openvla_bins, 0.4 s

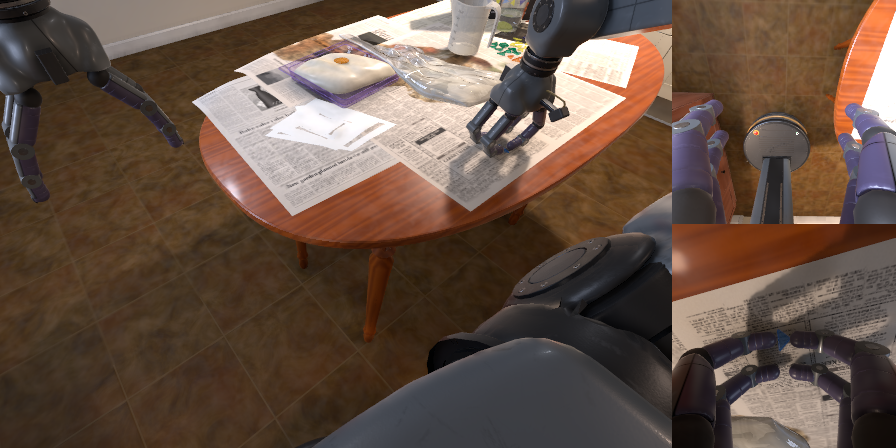R 337 -165 765, -4 58 81, -90 33 -29, 14, tips 22 -17 156, 22 16 156, -22 15 156, -22 -15 156. L -315 -96 494, 0 65 76, 78 -47 41, 151, tips 22 88 176, 22 -88 176, -22 -88 176, -22 88 176. Camera 472, 0 -65 -76

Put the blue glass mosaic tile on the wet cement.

128 128 128 128 128 128 9 128 130 128 128 126 128 128 123 128 128 133 128 128 128 128 128 128 128 255 128 128 128 128 128 128 128 128 128 128 128 128
